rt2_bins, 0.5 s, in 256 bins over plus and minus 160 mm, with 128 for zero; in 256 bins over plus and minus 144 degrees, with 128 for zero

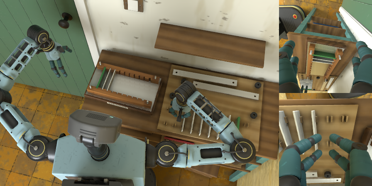R 320 -306 93, 0 1 -100, 19 98 1, 14, tips 19 -15 131, 19 15 131, -19 15 131, -19 -15 131. L 511 245 186, -1 -24 -97, 100 -1 0, 112, tips 19 66 131, 19 -66 131, -19 -66 131, -19 66 131. Base. Camera -209 -183 1409, 43 5 -90, 5 -100 -3

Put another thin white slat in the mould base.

0 122 115 108 128 128 128 224 128 128 128 128 128 128 128 128 128 128 128 128 128 128 128 128 128 128 0 128 128 128 128 128 128 128 128 128 128 128 128 128 128 128
